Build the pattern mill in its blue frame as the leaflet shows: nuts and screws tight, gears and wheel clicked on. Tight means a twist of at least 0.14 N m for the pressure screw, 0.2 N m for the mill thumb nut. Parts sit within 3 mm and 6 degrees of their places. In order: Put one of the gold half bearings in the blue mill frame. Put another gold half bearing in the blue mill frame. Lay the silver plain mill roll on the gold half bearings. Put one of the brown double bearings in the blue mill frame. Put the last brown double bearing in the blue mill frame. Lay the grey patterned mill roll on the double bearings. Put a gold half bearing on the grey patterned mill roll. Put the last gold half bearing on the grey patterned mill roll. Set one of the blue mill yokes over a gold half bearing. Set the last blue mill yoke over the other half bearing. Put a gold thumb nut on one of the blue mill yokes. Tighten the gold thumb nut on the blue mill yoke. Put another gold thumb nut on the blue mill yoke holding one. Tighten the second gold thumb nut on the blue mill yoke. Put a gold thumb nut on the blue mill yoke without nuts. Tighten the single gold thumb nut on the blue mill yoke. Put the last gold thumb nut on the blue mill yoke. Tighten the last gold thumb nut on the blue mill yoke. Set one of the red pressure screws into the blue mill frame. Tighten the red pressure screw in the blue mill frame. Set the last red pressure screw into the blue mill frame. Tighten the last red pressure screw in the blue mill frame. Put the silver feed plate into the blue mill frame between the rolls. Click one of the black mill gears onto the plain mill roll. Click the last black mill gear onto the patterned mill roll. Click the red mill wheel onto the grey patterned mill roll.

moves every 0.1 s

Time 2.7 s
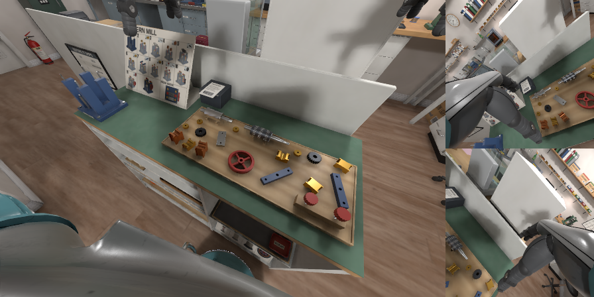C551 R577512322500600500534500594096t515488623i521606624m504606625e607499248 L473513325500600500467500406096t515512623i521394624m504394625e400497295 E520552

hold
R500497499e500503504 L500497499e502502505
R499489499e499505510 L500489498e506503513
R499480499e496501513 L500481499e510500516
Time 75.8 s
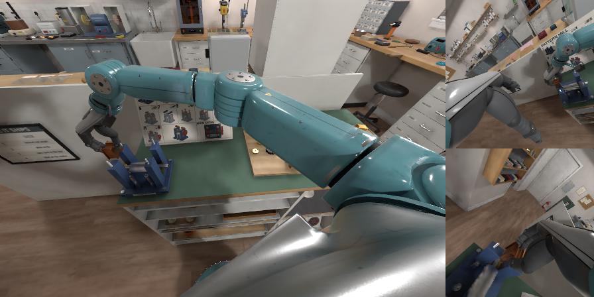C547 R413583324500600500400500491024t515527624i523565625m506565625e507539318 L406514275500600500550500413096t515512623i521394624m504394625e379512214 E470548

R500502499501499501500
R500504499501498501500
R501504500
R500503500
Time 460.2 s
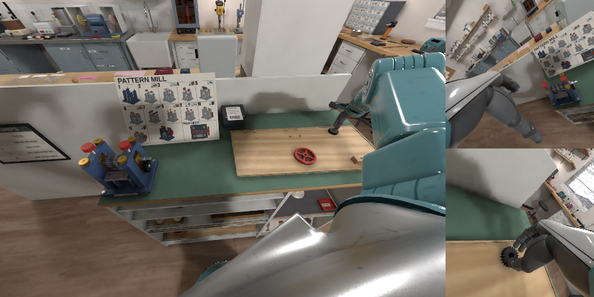C547 R642618391500600500564500577020t515529624i524563625m506564625e589533323 L406514275500600500550500413096t515512623i521394624m504394625e379512214 E470548

Rt500504500i500497500m500496500
Rt500502499m500498499
Rt501511497i499494499m500494498
Rt500501500i500499500m500499500
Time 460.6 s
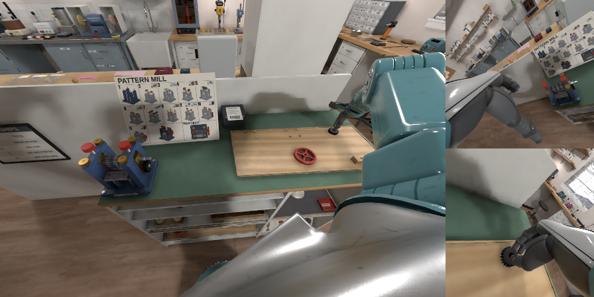C547 R642618391500600500564500577007t515536623i523558625m506558624e589533323 L406514275500600500550500413096t515512623i521394624m504394625e379512214 E470548

Rt501507498i500497499m500497499
Rt500497501i501502500m500502501
Rm500502501
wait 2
Rt500493500i500507500m500507500
Rt500488500i500512500m500512500
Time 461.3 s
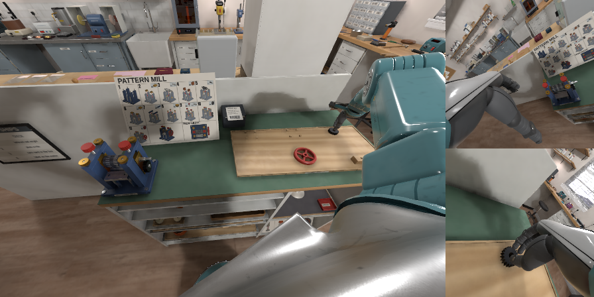C547 R642618391500600500564500577014t515532624i524561625m506562625e589533323 L406514275500600500550500413096t515512623i521394624m504394625e379512214 E470548

Rt500484500i500516500m500516500
Rt500485500i500514500m500514500
hold
hold
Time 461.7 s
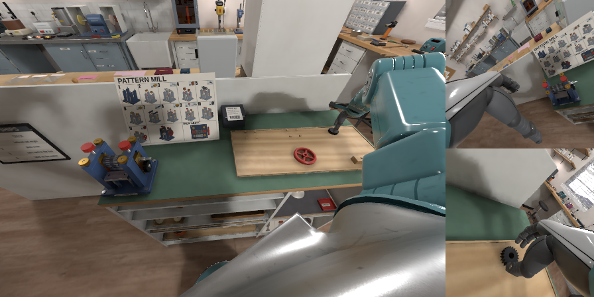C547 R642618391500600500564500577049t515515624i524579625m506579625e589533323 L406514275500600500550500413096t515512623i521394624m504394625e379512214 E470548

hold
hold
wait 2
R500496500
R500493500
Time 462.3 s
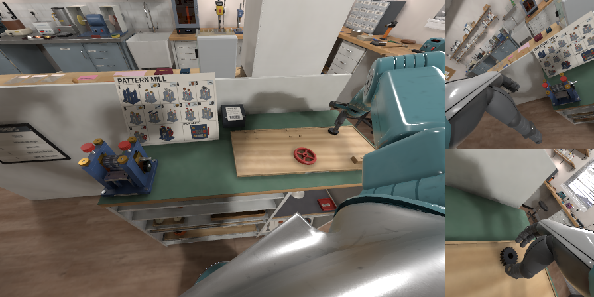C547 R642616391500600500564500577052t515513624i524580625m506580625e589532323 L406514275500600500550500413096t515512623i521394624m504394625e379512214 E470548

R500491500
R500492500
R500495500
hold
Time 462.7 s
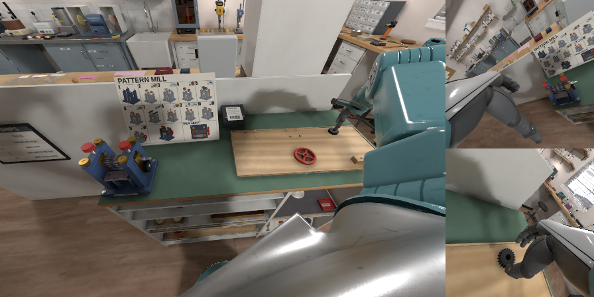C547 R642614391500600500564500577052t515513624i524580625m506580625e588530323 L406514275500600500550500413096t515512623i521394624m504394625e379512214 E470548

hold
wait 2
R501509500
R501514500
R501511500
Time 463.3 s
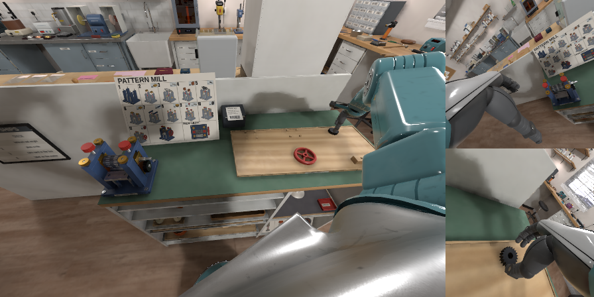C547 R642618391500600500564500577052t515513624i524580625m506580625e589533323 L406514275500600500550500413096t515512623i521394624m504394625e379512214 E470548

hold
hold
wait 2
Rt500506500i500495500m500494500
Rt500512500i500489500m500489500
